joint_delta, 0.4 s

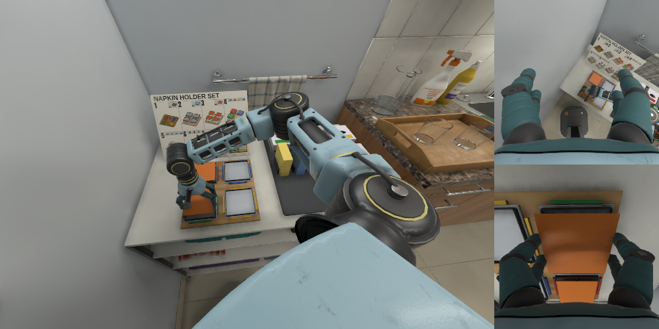R joints 87 35 -106 100 84 -74 12, 453 -117 62, 0 -1 -100, 57 82 -1, 97, tips 19 -56 131, 19 57 132, -19 57 131, -19 -56 132. L joints 164 -5 -122 32 -40 101 -56, 445 31 709, 64 -7 -77, -4 -100 6, 112, tips 19 66 131, 19 -66 131, -19 -66 131, -19 66 131. Torso joints 705. Base. Head -41 49. Camera 112 -52 602, 49 -44 -75, -66 -75 0

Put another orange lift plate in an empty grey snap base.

R494499498494496507493485t500513502i500481503m500481502r500517502 L500500500499500500500500 B500500500
